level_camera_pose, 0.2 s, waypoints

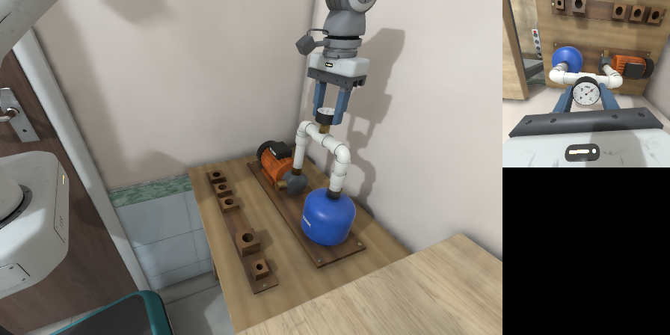R 174 196 492, 1 100 0, -53 1 84, 48. Base. Camera 514, 1 57 82, 100 -1 0
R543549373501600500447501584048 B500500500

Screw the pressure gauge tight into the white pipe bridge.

R544549373501600500448501585066
